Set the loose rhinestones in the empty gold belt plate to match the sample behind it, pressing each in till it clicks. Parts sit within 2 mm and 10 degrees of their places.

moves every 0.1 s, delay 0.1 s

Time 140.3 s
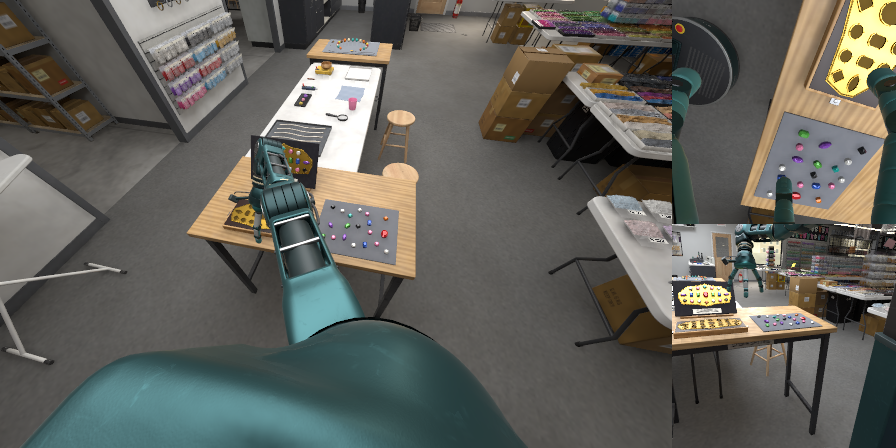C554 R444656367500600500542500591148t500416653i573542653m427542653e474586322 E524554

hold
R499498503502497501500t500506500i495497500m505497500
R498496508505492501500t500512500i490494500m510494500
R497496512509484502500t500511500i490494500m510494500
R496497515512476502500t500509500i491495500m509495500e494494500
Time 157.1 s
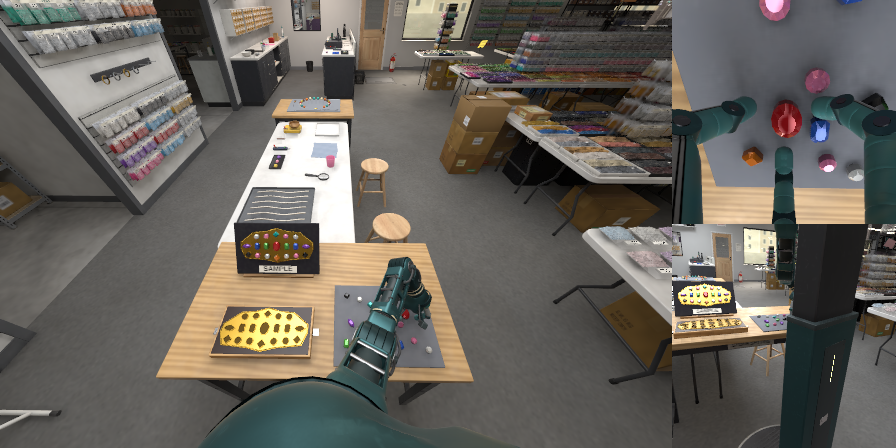C545 R563705339500600500413500549055t500464653i531518653m469518653e518636289 E481545

R500506500
R500506500
R500505500
R500500500
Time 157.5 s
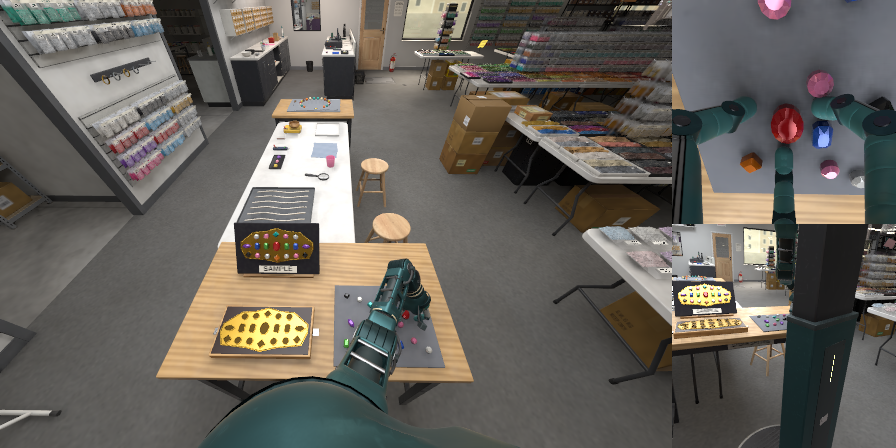C545 R563707339500600500413500549055t500464653i531518652m469518652e518635290 E481545

hold
hold
hold
hold
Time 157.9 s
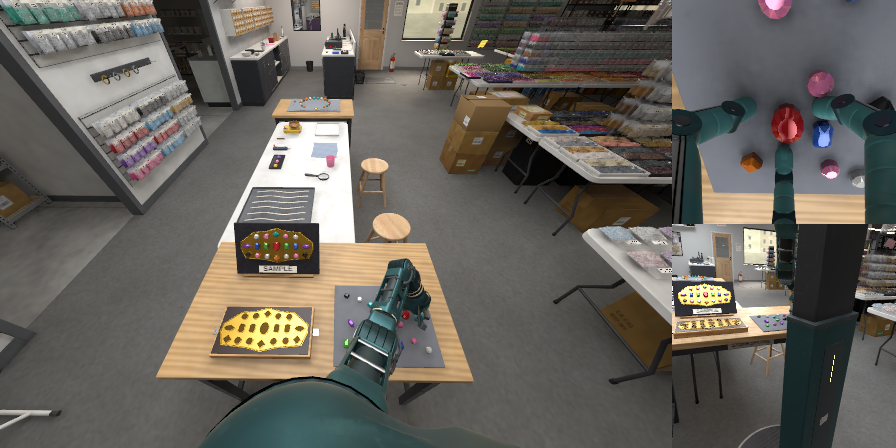C545 R563707339500600500413500549056t500464653i531518653m469518653e518635290 E481545

hold
R499500499500501500500t500502500i498499500m502499500
R500501499t500508500i494496500m506496500
Rt500512500i490494500m511494500
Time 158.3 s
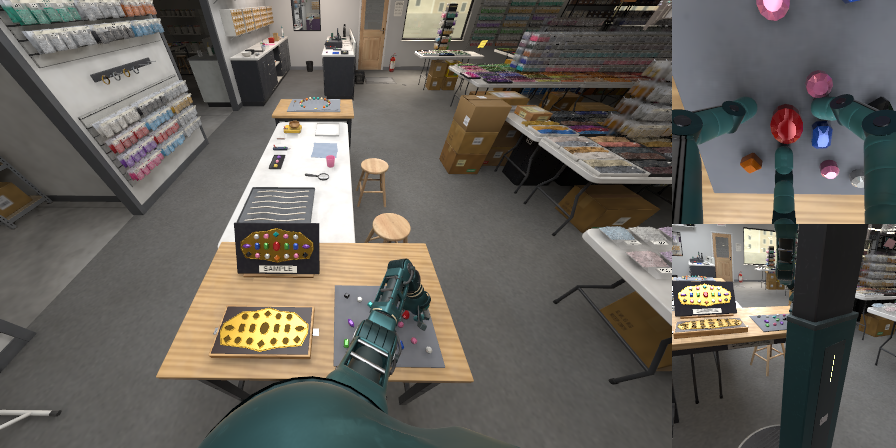C545 R563707339500600500413500550051t500467653i530517652m471517653e518635290 E481545

R500501500t500513500i490494500m511494500
Rt500506500i494496500m505497500
Rt500504500i495497500m505497500
Rt500503499i497498499m504498499
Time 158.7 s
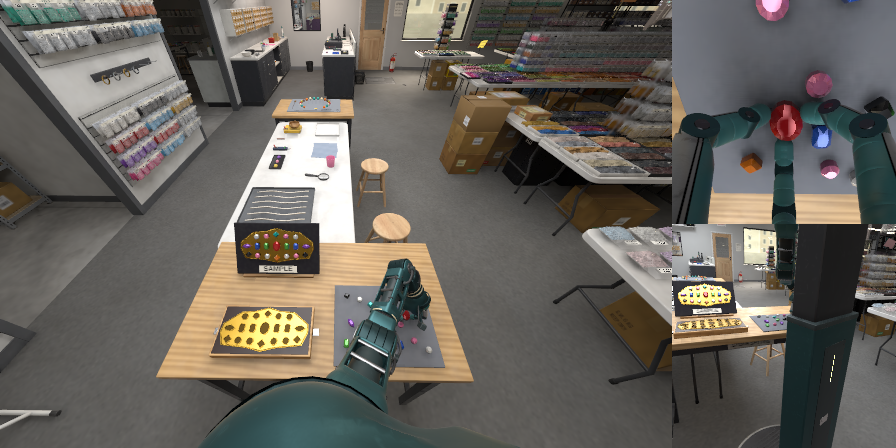C545 R563707339500600500413500550032t500478653i522513653m479512653e518635290 E481545

Rt500507497i491495496m509495496
Rt500510495i487492493m514492493
Rm513493494
Rt500509496i487492494m513493494
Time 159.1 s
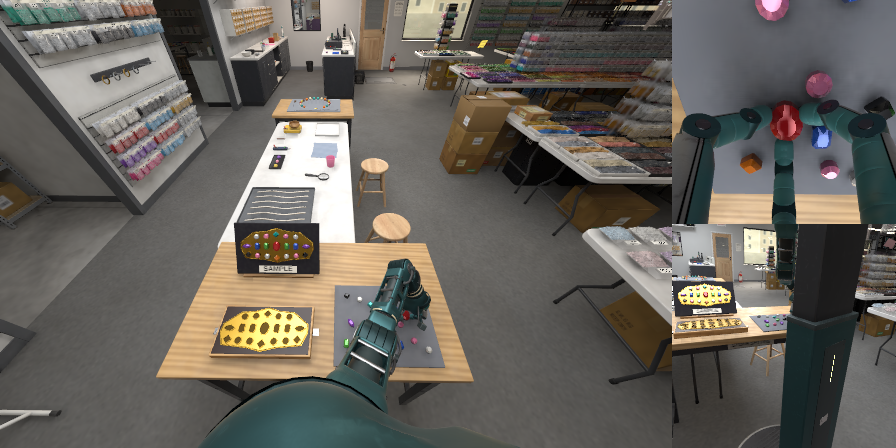C545 R563707339500600500413500550028t500480652i521512652m480511652e518635290 E481545

hold
Rt500510496m513492494
R500499500
R500492500
R500485500500498500500
R500487500500487500500
